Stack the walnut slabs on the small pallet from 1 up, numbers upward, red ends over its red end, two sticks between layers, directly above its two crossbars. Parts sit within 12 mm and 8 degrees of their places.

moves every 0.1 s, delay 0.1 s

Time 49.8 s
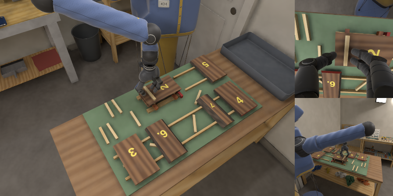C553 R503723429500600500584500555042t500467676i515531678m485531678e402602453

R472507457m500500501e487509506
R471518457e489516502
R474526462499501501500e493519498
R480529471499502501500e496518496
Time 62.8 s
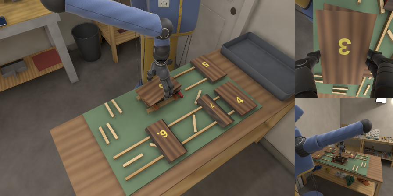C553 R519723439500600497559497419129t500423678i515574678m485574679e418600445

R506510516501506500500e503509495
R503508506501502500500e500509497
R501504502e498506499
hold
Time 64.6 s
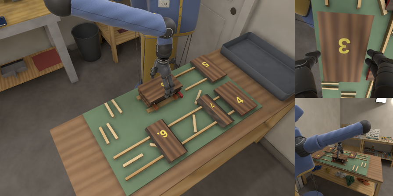C553 R521725443500600498554499416142t500416677i515581678m485581678e420601443

R502489502
hold
hold
hold
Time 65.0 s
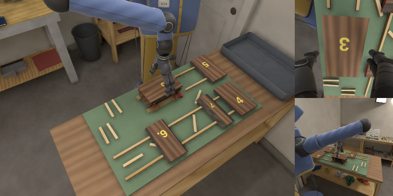C553 R521720443500600498554499416149t500413677i515585678m485585678e420598445

hold
hold
R499496497t500508500i500492500m500492500e495499503
R497494491t500512500i500488500m500488500e492499504
R493493480t500511500i500489500m500489500e487499506
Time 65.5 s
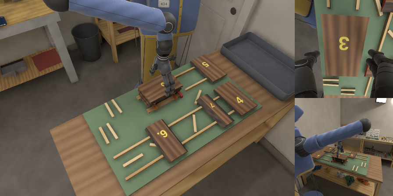C553 R520720442500600498554499416139t500418677i515580678m485580679e419598445

R488494467t500507499i500489499m500489499e486503506
R483496454t500505500i500489500m500489500e485505506
R480498445501501500500t500505499i500488500m500488500e486506505
R478499440t500506499i500487500m500488500e490507503
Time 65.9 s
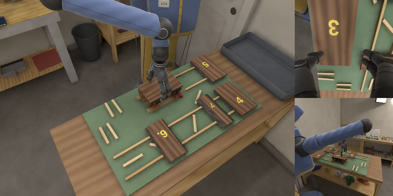C553 R514718426500600499554499416114t500428677i515565678m485565678e415598447

R478501440t500508500i500488500m500488500e495507500
R478504441t500509500i500488500m500488500e500508497
R478507441t500509500i500488500m500488500e502510495
R478512442t500509500i500488500m500488500e506512492
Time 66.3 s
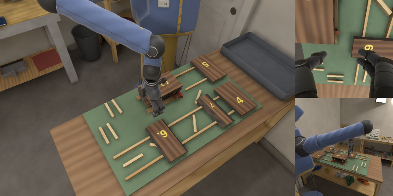C553 R505720400500600501554500416089t500438677i515550678m485550678e413600447

R479514442t500509500i500488500m500488500e510513490
R479515442t500509500i500488500m500488500e514514488
R479516442499499500500t500512500i500495500m500495500e518515486
R479516442t500512500i500495500m500495500e521515485
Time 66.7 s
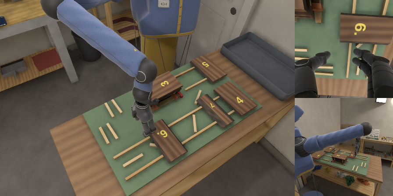C553 R494727371501600501554501416061t500452677i515535678m485536678e419606442

R480517443t500512500i500496500m500496500
R482517449i500499500m500499500
R485517457t500505499i500494499m500494499
R490515471t500503500i500499500m500499500
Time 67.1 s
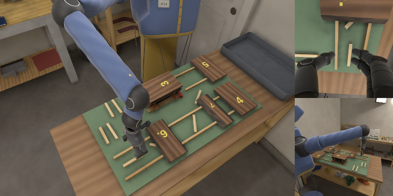C553 R486735349501600501554501416046t500463676i515532678m485532678e428613436

R495512484t500505499i500497499m500496499
R499506494t500513497i500491498m500491498
R501502499t500501500i500499500m500499500
Rt500498501i500504501m500504501
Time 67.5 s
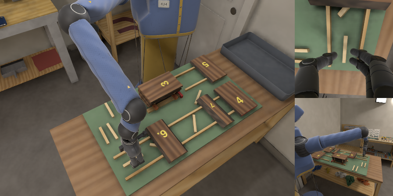C553 R484739344501600501554500416032t500472675i515526677m485526677e431616434

Rt500495502
hold
hold
R502507501t500504500i500496500m500496500e507506496
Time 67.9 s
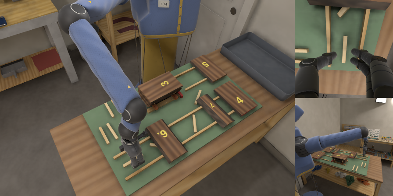C553 R485739344500600500554500416042t500467677i515531678m485531678e431617434

R502516501t500505500m500495500e509511494
R503520501500500501500t500505500i500495500m500495500
R502519501t500505500i500496500m500495500
R501514501t500505500i500496500m500495500
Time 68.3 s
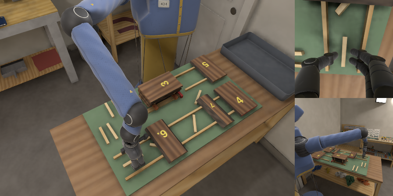C553 R485746344500600500554501416032t500472677i515527678m485526678e433619433

R500508501t500505500i500496500m500495500
Rt500505500i500496500m500495500
Rt500505500i500496500m500495500
Rt500505500i500496500m500495500
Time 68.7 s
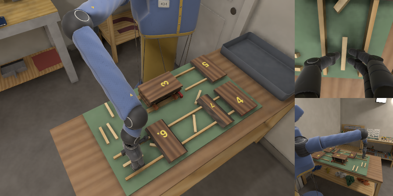C553 R485750344500600500554500416021t500478677i515522678m485521678e433622432

Rt500505500i500496500m500495500
Rt500505500i500496500m500495500
Rt500505500i500496500m500495500
Rt500500499i500495500m500500499
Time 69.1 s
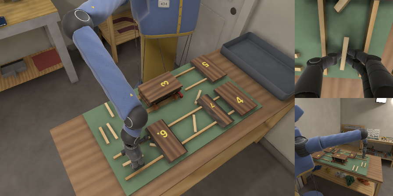C553 R485749344499600500554501416011t500483677i515518678m485515679e433622432

Rt500509496i500494498m500493497
R501498501t500519491i500488494m500486494
R501495502t500526487i500483492m500480491
R501490502
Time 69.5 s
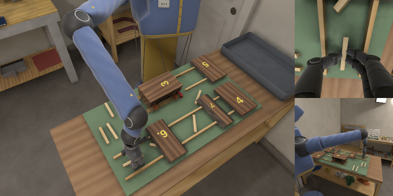C553 R485749343500600500554500416008t500484676i515516677m485515678e433622432

R501486503500499500500i500483493
R503480511500495500500t500523489
R506474521500490500500
R509471536500483500500e483476512
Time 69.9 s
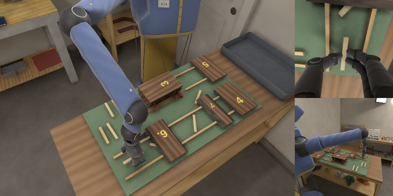C553 R486743346500600500558500419008t500485675i515516677m485515678e431619434

R512472549500476500500e479471516
R514473557501472500500e478471518
R514474559501471500500
R515475560502470500500
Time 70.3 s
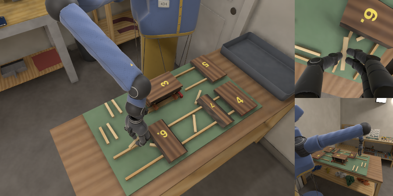C553 R491732367500600499583500444008t500485676i515516677m485515678e421606441

R515476560502470500500e484477517
R516477561502469500500
R516478562502469500500
R516481562502469500500e490483514
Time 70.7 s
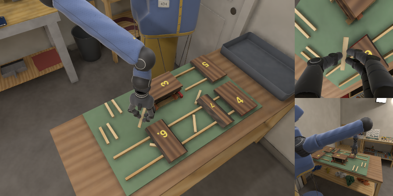C553 R496722392500600499599500486008t500485676i515516677m485515678e413595449

R515485562501469500500e493483513
R516490563501469500500e494487510
R516494562502469500500e496491507
R513500553502473501500e500496502
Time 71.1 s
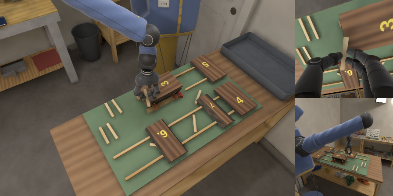C553 R502717419500600499595500531008t500485675i515516677m485515678e409587455

R510505540501480500500e502500500
R507509525501488500500e501505497
R504510512502495500500e500508495
R502508504
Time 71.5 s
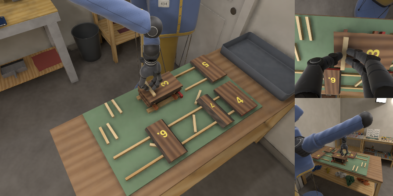C553 R505719433499600499584501554008t500485675i515516677m485515678e410586456

R501504501
hold
hold
hold
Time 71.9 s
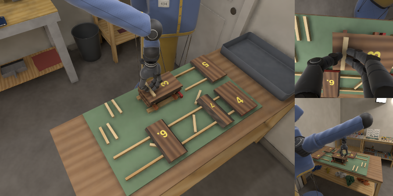C553 R506721434500600501584500554008t500485675i515516677m485515678e411587454

R501501501499498500500t500512495i500491496m500490496
R501503500499496500500t500499500i500499500m500499500
R501503501t500499500i500501500m500501500
Rt500498500i500503500m500503500
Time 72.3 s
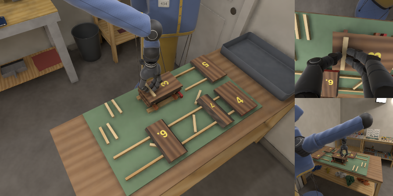C553 R506722433500600500582500557011t500483676i515517678m485515678e411588454

R501497502t500498500i500504500m500504500
R501495501t500492500i500508500m500509500
R501492501t500483500i500516500m500517500
R502489501500499500500t500477500i500522500m500523500
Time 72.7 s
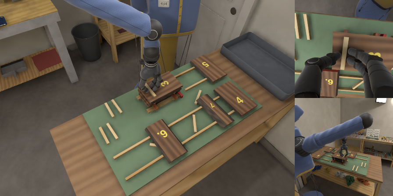C553 R506722433500600500582500557023t500477676i515523678m485522678e411588454

R509486502500498500500t500474500i500526500m500526500
R517484503500496500500t500473500i500527500m500527500
R531486505500493500500t500473500i500528500m500527500e524488493
R543490506500490500500t500479500i500524500m500524500e537488487
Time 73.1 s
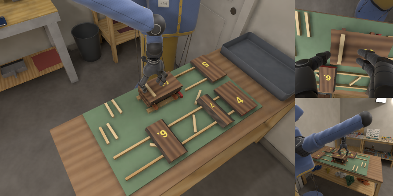C553 R510716434500600500579500561087t500445677i515554678m485554678e413585454

R555494508500487500500t500485500i500514500e548491481
R560499509500485500500i500506500e555496478
R563502508500484500500e558500478
R563505509500484500500e559502480
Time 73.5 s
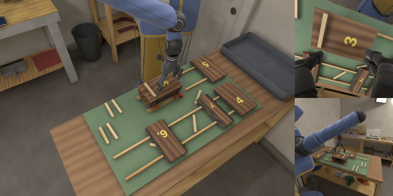C553 R534715437499600500566500575124t500426677i515573678m485573678e434580447

R560510509500486499500e557505483
R557515508499486499500
R553524507499487499500
R548531507500488499500e550523484
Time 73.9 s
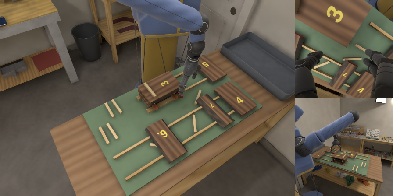C553 R562722441499600499546501589125t500426677i515573678m485573678e467583438

R539535506500490499500e542526486
R530533504499493499500e534524489
R519525503499496499500
R511516502500497499500
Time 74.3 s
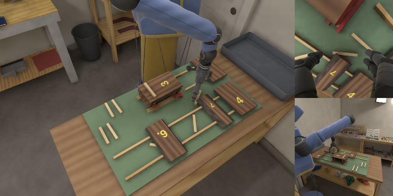C553 R575735443499600500536500593125t500426677i515573678m485573678e481590434

R504509502
hold
R500500501
hold
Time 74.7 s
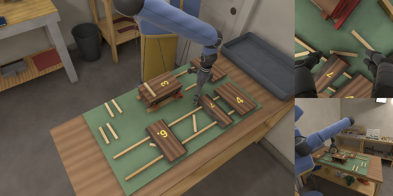C553 R576739443500600500534500594125t500426677i515573678m485573678e484594433

hold
hold
R501499501
R501500500
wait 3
R501507502
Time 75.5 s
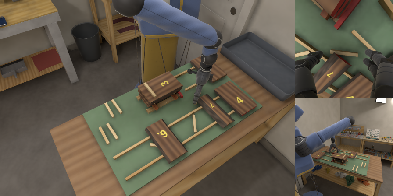C553 R576739443500600500534500594125t500426677i515573678m485573678e484594433

R501516502
R501521501499500501500
R501520501
R501515501e505510497
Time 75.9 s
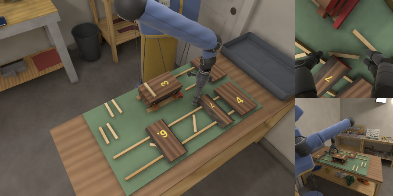C553 R576745443500600500534500594125t500426677i515573678m485573678e486599431

R501509501
hold
R500500502
R500500502500500500500
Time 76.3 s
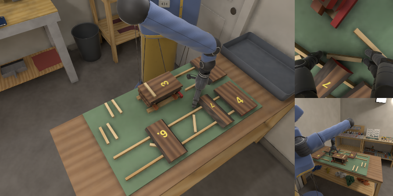C553 R576749443500600500534501594125t500426677i515573678m485573678e488601431

Ri500501500m500501500
Rt500506500i500497500m500496500
Rt500513500i500489500m500488500
Rt500511500i500489500
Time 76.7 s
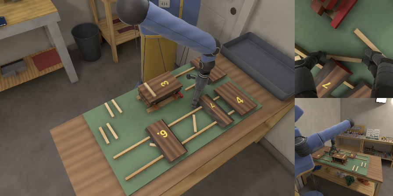C553 R576749443500600500534500594123t500427677i515573678m485573678e487602430

Rt500507500i500488500m500488500
Rt500497500i500501500m500499500
Rt500503501i500495501m500492501
Rt500516501i500488501m500485501
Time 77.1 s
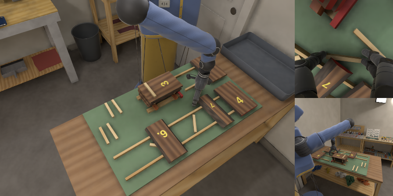C553 R576749443500600500534500594106t500435677i515563678m485564678e487602430

R501500501t500526499i500481500m500479500
Rt500524499m500479500
Rt500527497i500485499m500469498
R500499501t500527496m500464497
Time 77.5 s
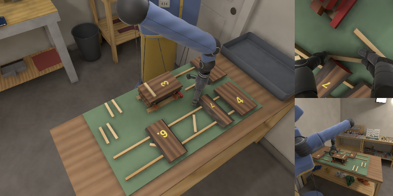C553 R576749443500600500534500594095t500440677i515550678m485566678e487602430

R497498504t500527497i500495500m500462497
R493498507t500519498i500495499m500470499
R492498508t500513500i500501500m500475500
R492498508t500507500i500505500m500478500
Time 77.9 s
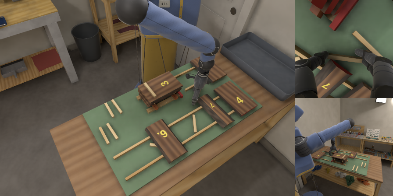C553 R575749444500600500534500594090t500442677i515541677m485567678e486601430

R495495505t500504500i500509501m500481500
R499491502t500503500i500509501m500484501
R499484503500498500500t500504500i500510501m500486501
R496476503500496500500t500504500i500508500m500488500
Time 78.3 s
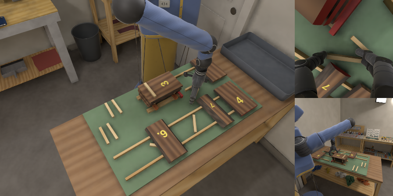C553 R572747446500600500534500594095t500437676i515546678m485564678e483599431

R489466503500492501500t500504500i500507500m500491500e485472510
R483459504500487501500t500507501i500502500m500489501e476466513
R475455505500481500500t500511501i500498500m500487501e466464517
R467456506501475500500t500516500i500493500m500483500e459465519
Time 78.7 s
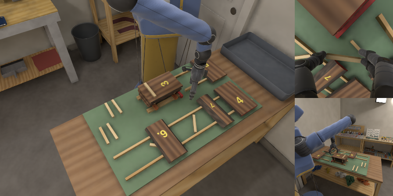C553 R568734447500600499523501597100t500436676i515553678m485563678e477589435

R459462506501470501500t500518500i500491500m500480500e454468520
R455471507501467501500t500518500m500479500e453475520
R454483508501466501500t500515500i500498500m500480500e454484518
R456493507500467501500t500511500i500502500m500482500e457492515
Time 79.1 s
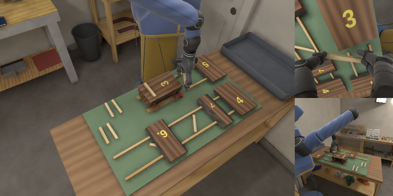C553 R551719449500600499481501598094t500438677i515545678m485564678e458575444

R463501506500473501500t500508500i500505500m500485500e466499510
R474505504501481501500t500506500i500506500m500487500e476503505
R486508503501489501500t500505500i500506500m500488500
R495508502500495501500t500506500
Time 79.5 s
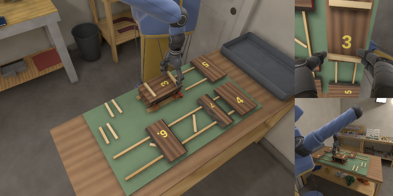C553 R535718451501600500444501583097t500437677i515549678m485564678e443573448

R499505501t500510500i500500499m500487500
R501502501t500513500i500496500m500485500
Rt500515500i500495500m500483500
Rt500514500i500497500
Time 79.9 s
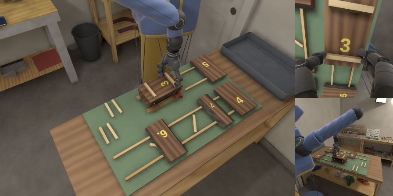C553 R533721451500600500440500580097t500437676i515550678m485563678e443574447

R501499501t500512500i500499500m500484500
Rt500510500i500502500m500485500
Rt500508500i500503500m500486500
Rt500507500i500504500m500487500
Rm500488500
R501499502i500501500m500487500
Rt500510501i500499500m500486500
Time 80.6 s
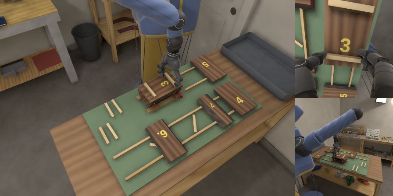C553 R533721451500600500440500580098t500436676i515551678m485563678e443574447

Rt500512501i500498500
hold
Rt500511500
R501500501t500505500m500492500
R502503501500499500500t500499500i500501500m500499500
R502504501t500498500i500502500m500501500
